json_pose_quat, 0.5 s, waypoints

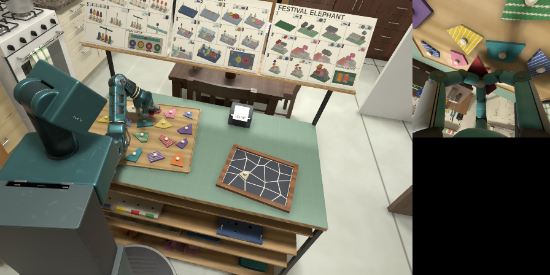R 671 -57 93, 43 -17 -89, 28 96 -4, 11, tips 0 -14 135, 11 7 136, -13 7 136. Base. Camera -359 -287 965, 70 -5 -71, 1 -100 8
{"arm": {"position": [0.671, -0.057, 0.093], "rotation": [0.231, 0.134, 0.962, -0.054], "gripper": 0.011, "thumb": [0.000, -0.014, 0.135], "index": [0.011, 0.007, 0.136], "middle": [-0.013, 0.007, 0.136]}, "base": [0.000, 0.000, 0.000]}

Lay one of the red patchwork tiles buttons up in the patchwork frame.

{"arm": {"position": [0.727, -0.161, 0.084], "rotation": [0.318, 0.503, 0.797, 0.106], "gripper": 0.000, "thumb": [0.000, -0.001, 0.126], "index": [-0.005, -0.003, 0.121], "middle": [0.005, -0.004, 0.121]}}
